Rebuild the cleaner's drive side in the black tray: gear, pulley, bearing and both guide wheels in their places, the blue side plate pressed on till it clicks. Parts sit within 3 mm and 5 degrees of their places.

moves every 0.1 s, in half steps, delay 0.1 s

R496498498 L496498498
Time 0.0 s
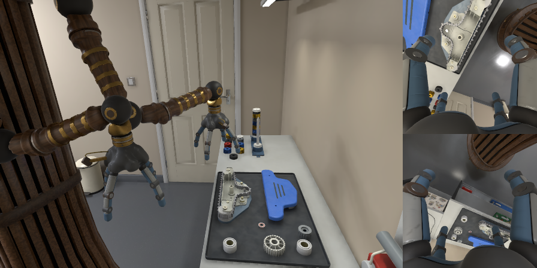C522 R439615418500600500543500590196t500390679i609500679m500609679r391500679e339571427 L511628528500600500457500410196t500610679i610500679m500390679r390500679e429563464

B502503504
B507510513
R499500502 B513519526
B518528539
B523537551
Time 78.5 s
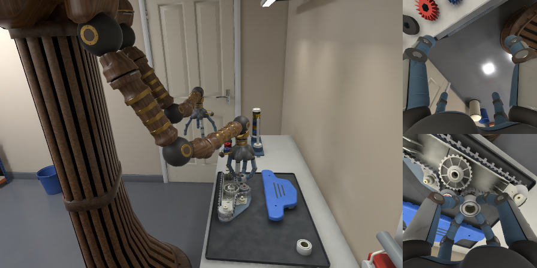C522 R543672530500600500542500591045t500468679i533500679m500533678r469500679e473596453 L489659665500600500517500401196t500610679i610500679m500390679r390500679e457593565

R498522499
R497520496
R497514496
R499506497
hold
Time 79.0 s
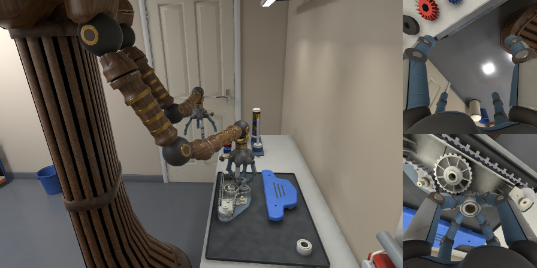C522 R543678530500600500542500591045t500468679i533500679m500533678r469500679e472596453 L489659665500600500517500401196t500610679i610500679m500390679r390500679e457593565

hold
Rt500508496i488499495m500489495r512500495
R498496499t500503499i496500499m500496499r504500499
R498494499t500499500i501500500m500501500r499500500
R499492497t500499500i501500500m500501500r499500500
R497486496t500498500i502500500m500502500r498500500
R497476496t500498500i502500500m500502500r498500500
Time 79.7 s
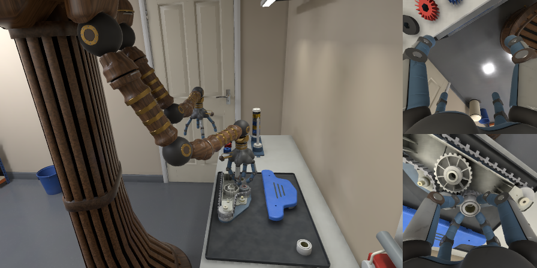C522 R543677531500600500542500591049t500466679i535500679m500534679r467500680e472596453 L489659665500600500517500401196t500610679i610500679m500390679r390500679e457593565

R502464492t500495499i505500499m500505499r493500499
R505456480t500490500i510500500m500511500r489500500
R515460456t500489500i510500500m500511500r488500500e505498476
R527474429
R535488412499502502500
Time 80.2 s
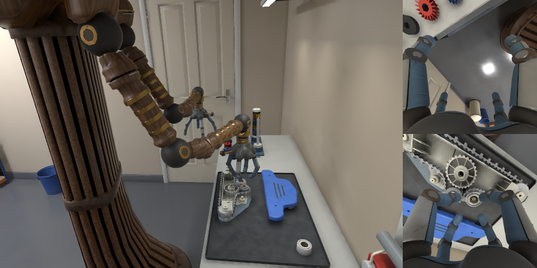C522 R545668526501600500542500591068t500456679i544500679m500544679r456500679e472597450 L489659665500600500517500401196t500610679i610500679m500390679r390500679e457593565

R537496404500504500500
R538500403500504500500
R537500404500504500500
R537500404498504499500e508492466
R538500403498504499500
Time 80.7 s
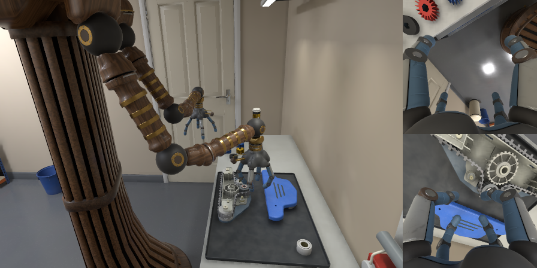C522 R555666500500600501545499589075t500453679i547500679m500547679r452500679e468598441 L489659664500600500517500401196t500610679i610500679m500390679r390500679e457593565

R541500402500504500500
R537502404499504502500
R537500404498504499500
R539500405498504499500
R537500404500504500500
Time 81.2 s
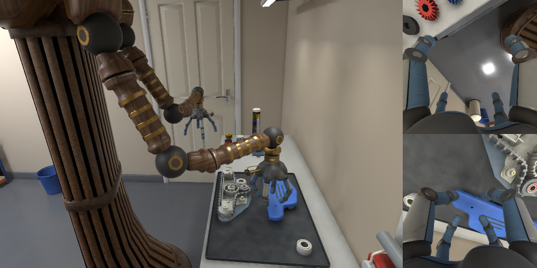C522 R567667473500600500548500588075t500453679i547500679m500547679r452500679e470595432 L489659664500600500517500401196t500610679i610500679m500390679r390500679e457593565

R537502404500504500500
R538504403498504499500e530476463
R539506405498504499500e532472463
R537510404e534470468
R534516410500502500500e536470473
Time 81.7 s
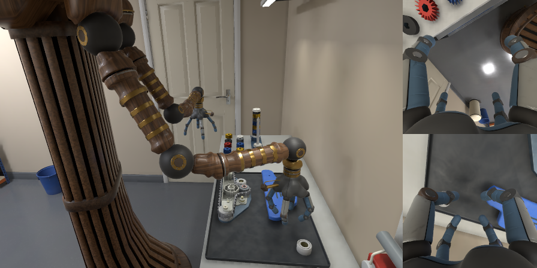C522 R578669446500600500551500586075t500453679i547500679m500547679r452500679e476590423 L489659664500600500517500401196t500610679i610500679m500390679r390500679e457593565

R530522423e535472480
R523528440499502497500
R513526466
R505520487
R498510499
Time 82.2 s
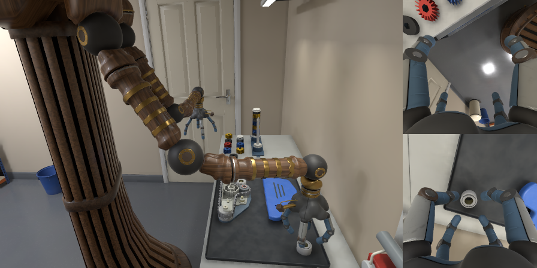C522 R586676428500600500553500585075t500453679i547500679m500547679r452500679e483584418 L489659664500600500517500401196t500610679i610500679m500390679r390500679e457593565

hold
hold
hold
hold
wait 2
R496498503
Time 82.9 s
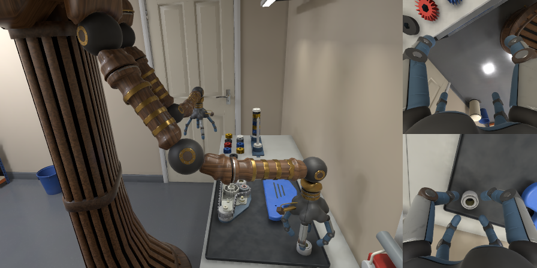C522 R586677427500600500553500585075t500453679i547500679m500547679r452500679e484584418 L489659664500600500517500401196t500610679i610500679m500390679r390500679e457593565

hold
hold
hold
R497504501t500505500i494500500m500495500r506500500
R498512499
R498524499t500505500i494500500m500495500r506500500
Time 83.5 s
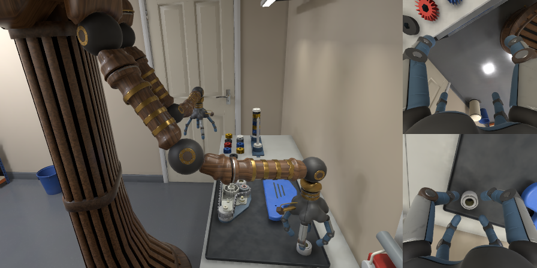C522 R586678428500600500553500585073t500454679i546500679m500546679r453500679e484584419 L489659664500600500517500401196t500610679i610500679m500390679r390500679e457593565

R500532500t500505500i494500500m500495500r506500500
R499526502t500505500i494500500m500495500r506500500
R497516501t500505500i494500500m500495500r506500500
Rt500505500i494500499m500495500r506500499
Rt500505500i494500499m500495500r506500499
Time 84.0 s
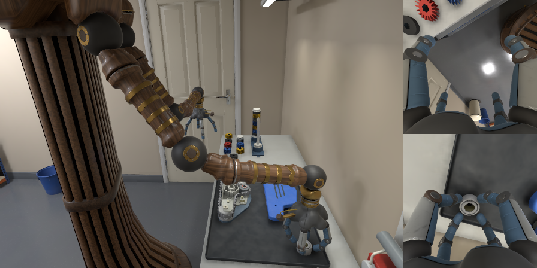C522 R586685427500600500553500585056t500463679i536500679m500538679r463500679e486583420 L489659664500600500517500401196t500610679i610500679m500390679r390500679e457593565

Rt500505500i494500500m500495500r506500500
Rt500501500i500499500m500495500r501500500
Rt500499500m500498500
Rt500505498i492499497m500495498r508500497
Rt500510496i486500494m499490495r513501494
Rt500512495i482500493m499486494r517500493
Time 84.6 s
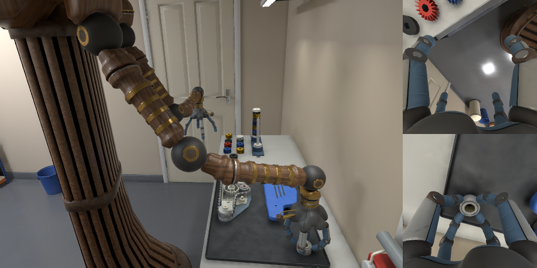C522 R586685427500600500553500585047t500467679i533500679m501533679r467500679e486583420 L489659664500600500517500401196t500610679i610500679m500390679r390500679e457593565

R498490499m499486494
R498478499r516500493
R497458501m500486494
R495442502
R489432512
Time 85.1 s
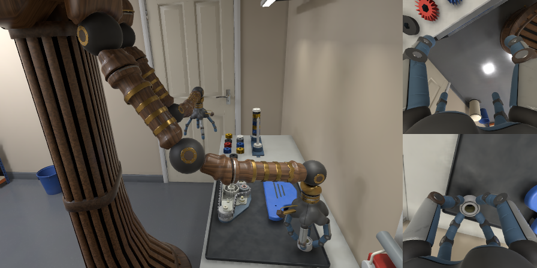C522 R586679427501600500553500585045t500468679i532501679m500532679r467500679e484584419 L489659664500600500517500401196t500610679i610500679m500390679r390500679e457593565

R480430526499502502500
R466442550e478514504
R451462571502502501500e468524515
R442484587502504501500e463530528
R438498592
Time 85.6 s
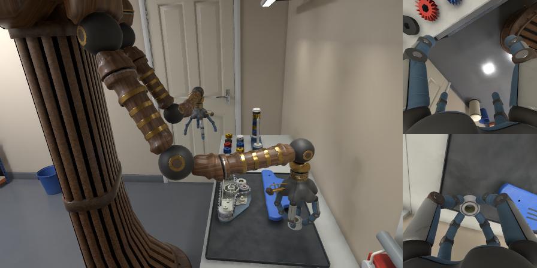C522 R578664440501600500554499584045t500468679i532501679m500532679r467500679e475589420 L489659664500600500517500401196t500610679i610500679m500390679r390500679e457593565

R437502594499502502500
R437504594499504502500
R438504592
R438502592502502501500
R439502590502504501500
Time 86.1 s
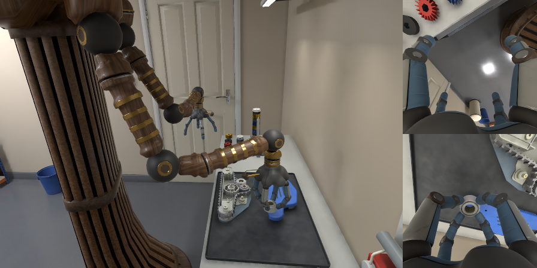C522 R561665466501600500557500582045t500468679i532501679m500532679r467500679e463598431 L489659664500600500517500401196t500610679i610500679m500390679r390500679e457593565

R437502589500504500500
R436504591500504500500e473512531
R440504588e479510528
R448508577
R453514566
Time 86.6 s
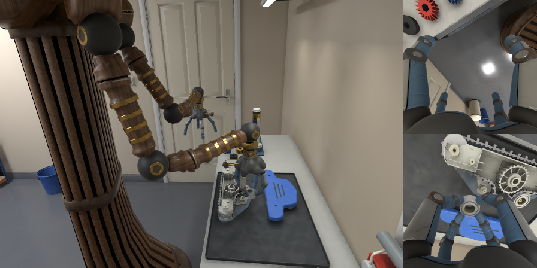C522 R545666491501600500560500580045t500468679i532501679m500532679r467500679e452603443 L489659664500600500517500401196t500610679i610500679m500390679r390500679e457593565

R469516543
R482514522502502501500
R493508505
hold
hold
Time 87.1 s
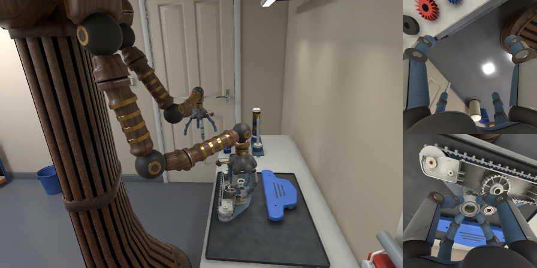C522 R539670499500600500560500580045t500468679i532501679m500532679r467500679e448604447 L489659664500600500517500401196t500610679i610500679m500390679r390500679e457593565

hold
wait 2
R499500497
hold
R497498496
hold
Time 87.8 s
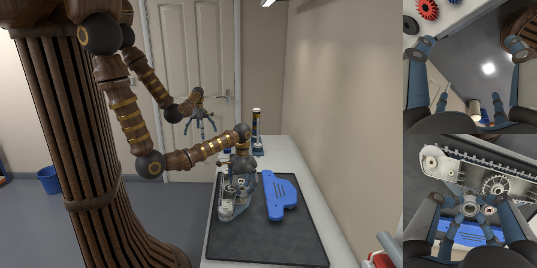C522 R539670499500600500560500580045t500468679i532501679m500532679r467500679e448604447 L489659664500600500517500401196t500610679i610500679m500390679r390500679e457593565

hold
R499504497
R500508496
R499512497
R499514497
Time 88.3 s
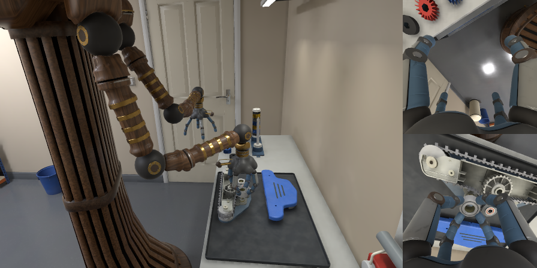C522 R539671499500600500560500580045t500468679i532501679m500532679r467500679e448605447 L489659664500600500517500401196t500610679i610500679m500390679r390500679e457593565

R498520499
R498524499
R496520498
R498514499
R498508499
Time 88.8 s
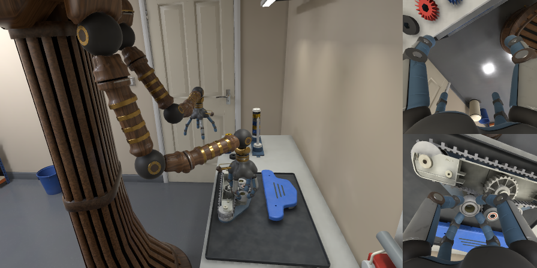C522 R539677499500600500560500580045t500468679i532501679m500532679r468500679e448605447 L489659664500600500517500401196t500610679i610500679m500390679r390500679e457593565

hold
hold
R499496497t500508497i487499495m500489496r512500496
Rt500503499i496500498m500496498r504500498
R499496497t500499500i501500500m500501500r499500500
R498492499t500499500i501500500m500501500r499500500
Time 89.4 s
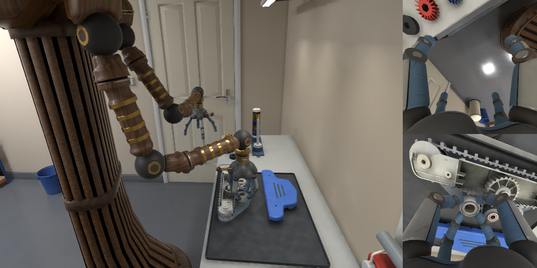C522 R539677499500600500560500580046t500467679i533501679m501533679r467500679e448605447 L489659664500600500517500401196t500610679i610500679m500390679r390500679e457593565

R498486499t500498500i501500500m500502500r498500500
R498478499t500498500i502500500m500502500r498500500
R499464502t500495499i506500499m500505499r494500499
R504454511500504500500t500490500i511500500m499510500r490500500
R511462523500516500500t500485500i515500500m499515500r485500500
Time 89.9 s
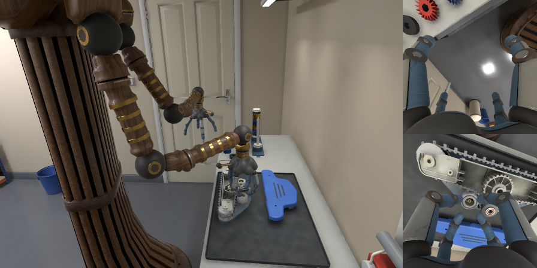C522 R540671499500600500561499580056t500462679i538501679m501537678r462500679e448605447 L489659664500600500517500401196t500610679i610500679m500390679r390500679e457593565

R520474532500528500500t500483500i517500500m499518500r483500500
R521486538500532500500t500483500i518500500m500518500r482500500
R522490540500528500500t500483500i518500500m500518500r482500500
R518494531500518500500t500483500i518499500m500518500r482500500
R512496522t500483500i518499500m500519500r482500500
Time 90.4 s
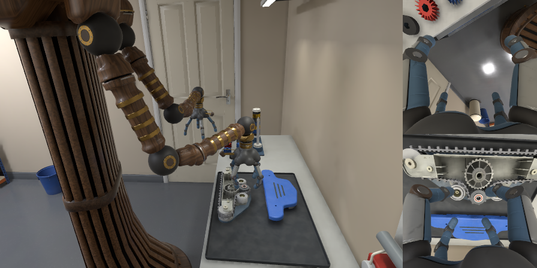C522 R545666509500600499578500562109t500435679i563501679m500563679r437500679e460601447 L489659664500600500517500401196t500610679i610500679m500390679r390500679e457593565

R504498511t500488500i514500500r486500500
hold
hold
hold
Rt500499500m500501500
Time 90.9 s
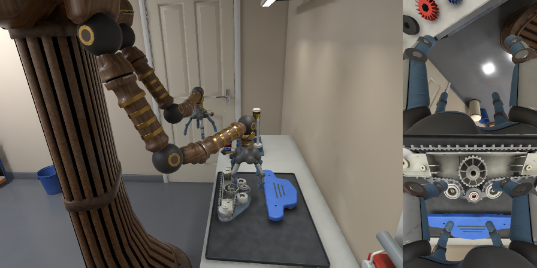C522 R546665512500600500579500561139t500421679i580500679m500579679r420500679e464600447 L489659664500600500517500401196t500610679i610500679m500390679r390500679e457593565

Rt500490500i509500499m500510500r491500499
Rt500471497i529500496m500529497r471500496
Rt500457488i546500488m500546488r454500488
Rt500456480i547500483m500547483r453500483
Rr469500486
hold
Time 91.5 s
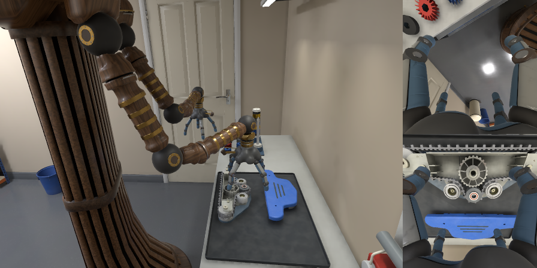C522 R546666512500600500579500562196t500376668i624500670m500623670r376500670e464600447 L489659665500600500517500401196t500610679i610500679m500390679r390500679e457593565

hold
Rt500491493
Rt500498497i501500499m500501499
R499498497t500506505i497500501m500497501r503500501
R508498497t500513511i491500505m500491505r510500505e520490492
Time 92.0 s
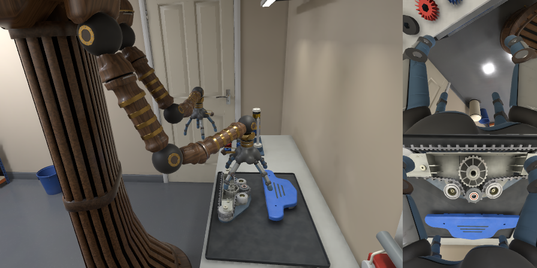C522 R546666512500600500579500562196t500363659i638500662m500638662r362500662e464600447 L489659664500600500517500401196t500610679i610500679m500390679r390500679e457593565

R521500497t500512510i487500508m500487508r512500507
R543502495t500499499i498500501m500498501r501500501
R563502496t500507502i485500506m500486506r514500506
R581502496t500501500i495500503m500495503r505500503
R594504496t500502503r504500503
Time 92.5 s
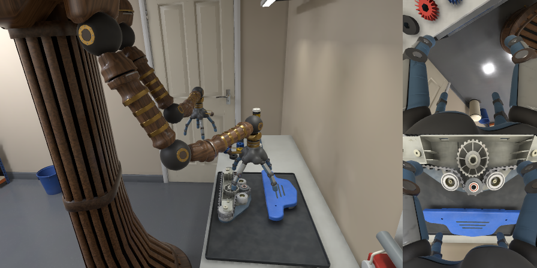C522 R556666511500600499579500562196t500373667i626500668m500627668r373500668e474595446 L489659664500600500517500401196t500610679i610500679m500390679r390500679e457593565

R599506494t500500501
R595508494503502499500t500502501i495500503m500494503r506500503
R578518497t500518507i470500510m500470510r531500510
R560526497t500500501i501500500m500501500r499500500
R533526497t500496499i509500496r491500496
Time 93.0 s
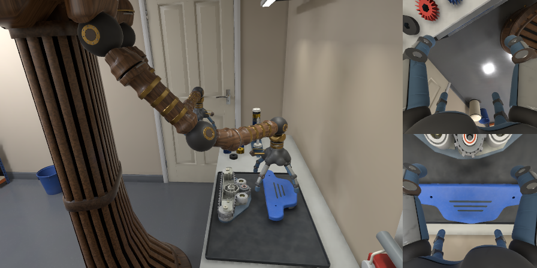C522 R582670510499600500579501561196t500381672i614500675m500613675r387500675e496581453 L489659664500600500517500401196t500610679i610500679m500390679r390500679e457593565

R511520496
R500512496m500506497
hold
hold
R496498498
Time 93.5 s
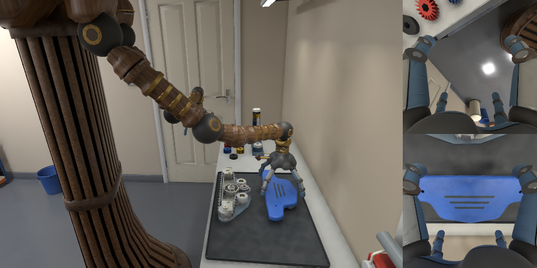C522 R587675510500600500579500561196t500377671i622500671m500622671r378500671e500577457 L489659665500600500517500401196t500610679i610500679m500390679r390500679e457593565

Rt500505503i498500501m500496502r502500501
R498506499t500506504i496500503m500494504r504500503
R498516499
R496528498t500503502i496500503m500496503r504500503
R497536496t500502502i495500503m500495503r505500503
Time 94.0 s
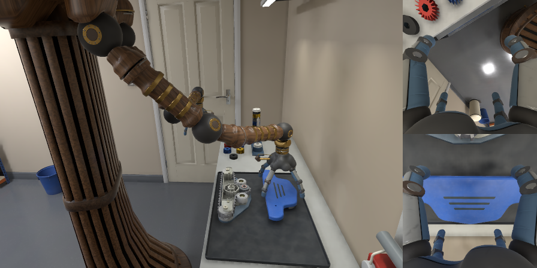C522 R587677510500600500579500561196t500383674i619500673m500618674r381500673e500577458 L489659664500600500517500401196t500610679i610500679m500390679r390500679e457593565

R496530498t500502502i495500503m500494503r505500503
R496518498t500503502i495500503m500494503r505500503
Rt500504502i495500503m500495502r504500503
R498498499t500504501i495500502m500496501r505500502
Rt500504502i499500501m500496501r506500502
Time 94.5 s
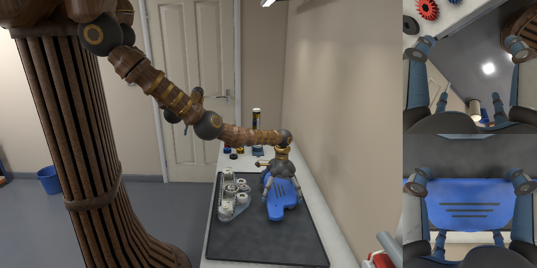C522 R586684510500600500579500561196t500386677i613500677m500611678r387500677e501576461 L489659665500600500517500401196t500610679i610500679m500390679r390500679e457593565

Rt500498499m500502500r503500501
Rt500508503i484500505m500483505r515500505
Rt500520505i466500508m501465507r531500507
Rt500530506i453501507m501453506r545500507
Rr544499507
Ri459506505r543496506
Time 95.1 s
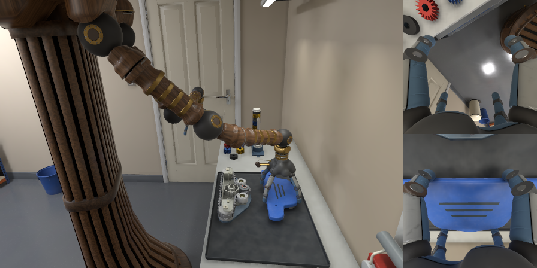C522 R587684510500600500579500561194t500391679i606496680m498605680r393502679e501576461 L489659665500600500517500401196t500610679i610500679m500390679r390500679e457593565

Ri462509505m504456505r543493506
R496492498r543492506
R496482498i462510505m505456505r543491506
R499466497
R496454498i462512505r543490506e504500479
R492438498e500502473
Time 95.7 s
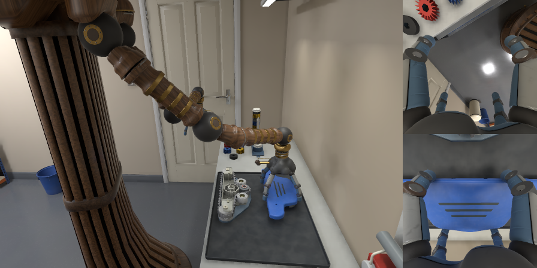C522 R587680510500600500579500561193t500392679i604496680m497605680r394503680e500577459 L489659665500600500517500401196t500610679i610500679m500390679r390500679e457593565

R483430498i463513505m506456505r543488506e493506474
R463438502e480518474
R439456505i463514505m507456505r543487506e463532475
R419476506499498502500
R407490507t499527505i463515505m508456505r543486505
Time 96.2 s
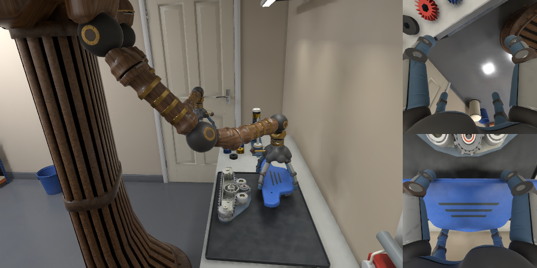C522 R579665511501600500579499561194t500392679i604496680m497605680r393502680e493583450 L489659664500600500517500401196t500610679i610500679m500390679r390500679e457593565

R402498509
R403502510t499527505i463516504m509456505r543485505
R416502507
R430502505499498502500t499527505i464517504r544484505
R452502503t499527505m510456505
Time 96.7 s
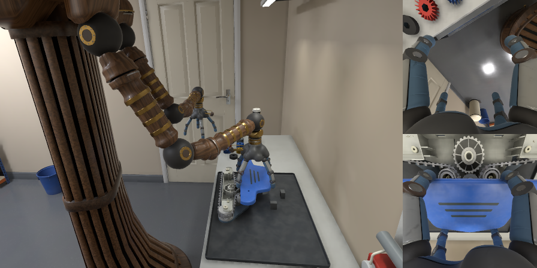C522 R554663513501600500579499561194t500392679i604497680m496605680r393502679e472596447 L489659664500600500517500401196t500610679i610500679m500390679r390500679e457593565

R470502503t499527505i464518504r544484505
R487500500t499527505m511456505r544483505
Rt499527505i464519504
Rt498527505r544482505
Rt498527505i464520504m512456505
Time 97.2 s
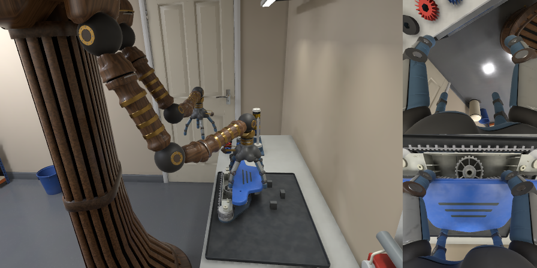C522 R547664514500600500578500562194t500392678i604497680m496605680r393501679e466599447 L489659665500600500517500401196t500610679i610500679m500390679r390500679e457593565

R496498498t498527506
R489498499t498527506m513456505r544481505e500498496
R479502501t498527506i465521504e490504497
R462506503t498527506e471510503
R447510507t498528506m514456505r544480505e456516507
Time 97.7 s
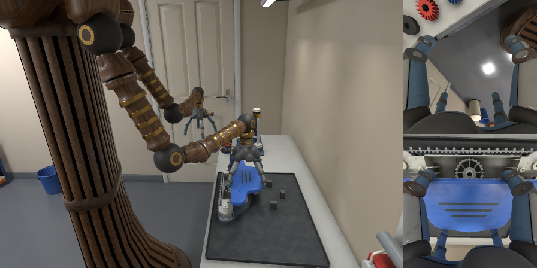C522 R544665514500600500578500562194t500391678i604497680m496605680r393501679e462600448 L489659664500600500517500401196t500610679i610500679m500390679r390500679e457593565

R445514506t498528506i465522504e451516509
R451518504t498528506r544479505e456514511
R470526503t498528506i465523504m515456505e474508507
R487532500t497528506e494502504
R497530496t497528506e503498499
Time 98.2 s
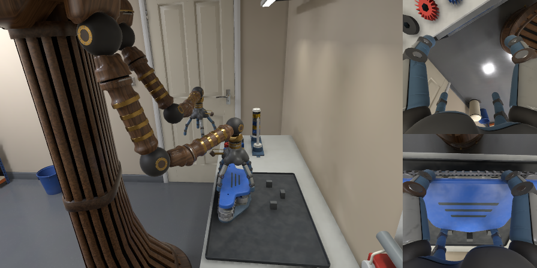C522 R533671516500600500578500562194t500391679i604498680m496605680r393500679e451604450 L489659665500600500517500401196t500610679i610500679m500390679r390500679e457593565

R499522497t497528506m516456505r544478505e505498498
R498516499t497528506i465524504e505498498
R496512498t497528506e505498498
R496510498t497528505r545478504
Rt497528505m517456504r545477504
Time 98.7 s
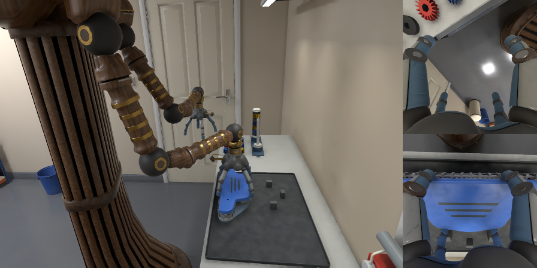C522 R533676516500600500578500562194t500391678i604498680m496605680r393500679e451604450 L489659664500600500517500401196t500610679i610500679m500390679r390500679e457593565

Rt497528505
Rt497528505
Rt497535506i456525503m518447503r554477503
R499508497t497550505i434525499m517426498r575478498
R499514497t497552504i432525497m518423496r578478496
R497518496t497553504i431525497m518423496r579477496
R497522496t500550504i425503497m504422496r578499498
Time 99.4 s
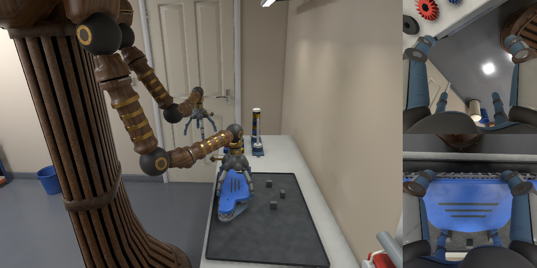C522 R533676516500600500578500562193t500392678i603497680m496604680r393501679e452604450 L489659665500600500517500401196t500610679i610500679m500390679r390500679e457593565

R499524497
R499526497
hold
hold
R497514496
R497506496
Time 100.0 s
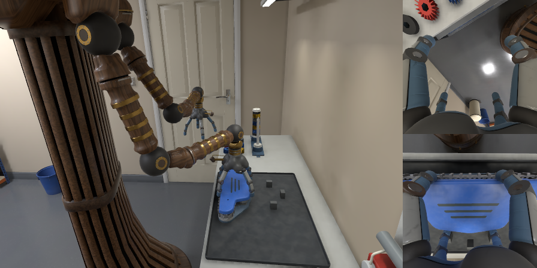C522 R533677516499600500579500561188t500394679i597489681m493602680r397509680e452603450 L489659665500600500517500401196t500610679i610500679m500390679r390500679e458593565

R497500496
R497492496
R497488496
R497484496
R497482496
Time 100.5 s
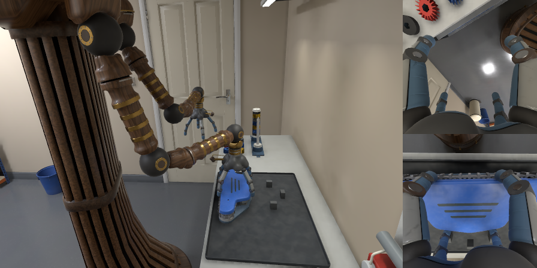C522 R533677516499600500579500561187t500395679i596488682m494601680r397510680e451604451 L489659665500600500517500401196t500610679i610500679m500390679r390500679e458593565

R498484499i432514496r576489498
R498488499
hold
Ri433516495m506425495r576488497
hold
hold
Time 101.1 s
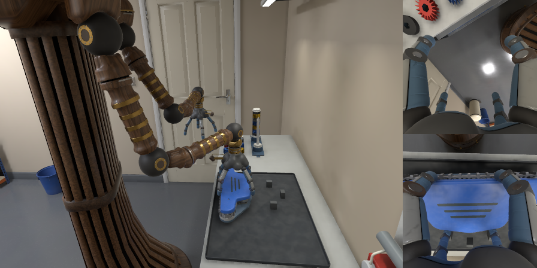C522 R533675516500600500578500562186t500395679i595487682m493601680r397510680e451604451 L489659665500600500517500401196t500610679i610500679m500390679r390500679e457593565

R498496499
R498500499
R497500496i433517495r576487497
R497498496
hold
R498496499
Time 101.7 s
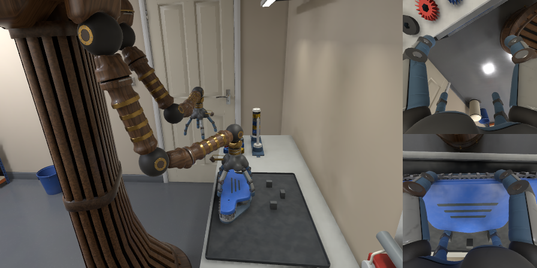C522 R533677516500600500578500562186t500395679i595487682m493601680r397510680e451604451 L489659665500600500517500401196t500610679i610500679m500390679r390500679e457593565

Ri433518495r576486497
hold
R496496498t500535506i445509500m504443502r560495503
R496494498t500512503i483504503m501481504r520497505
R496492498t500499500i501500500m500500501r499500500
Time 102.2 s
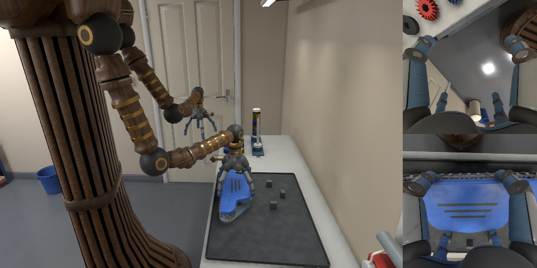C522 R533677516499600500578500562186t500395679i595487682m493601680r397511680e451604451 L489659664500600500517500401196t500610679i610500679m500390679r390500679e457593565

R497486496m500501500
R497478496t500499500i502500501m501501501r499498501
R498462499t500498500i502501501m501501501r499498500
R498448499t500494499i507503499m502505499r495497498
R498428499t500489496i516508494m504512494r488494494
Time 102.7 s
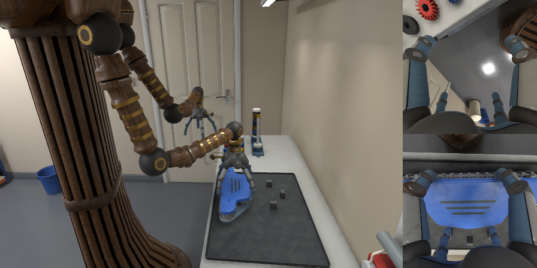C522 R533672516500600500578500562193t500392679i599487682m493605681r394511680e451604451 L489659665500600500517500401196t500610679i610500679m500390679r390500679e457593565

R498414499t500487492i522510489m505518490r483492490e525494490
R497414496500500500500t500484489i524508486m505520487r480493488e530492488
R497426496t500488491i517505489m503515490
R496446498t500493494r493498495
R498468499
